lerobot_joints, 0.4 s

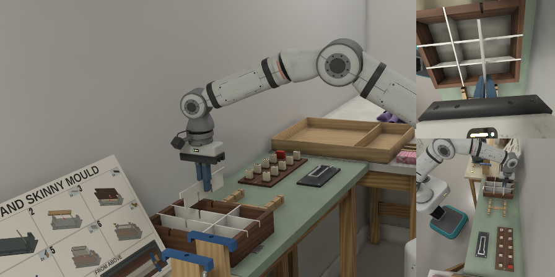R joints -33 50 61 0 69 -77, 643 371 121, 0 -1 -100, 94 34 0, 3. Torso joints 506. Camera -549 1188 662, 79 -55 -27, -59 -80 -8
{"j1.pos": -32.6, "j2.pos": 50.4, "j3.pos": 60.5, "j4.pos": -0.5, "j5.pos": 69.3, "j6.pos": -77.0, "grip.pos": 3, "t1.pos": 505.6}

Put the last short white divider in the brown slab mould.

{"j1.pos": -36.3, "j2.pos": 53.9, "j3.pos": 55.1, "j4.pos": 0.1, "j5.pos": 71.0, "j6.pos": -73.8, "grip.pos": 0, "t1.pos": 505.6}
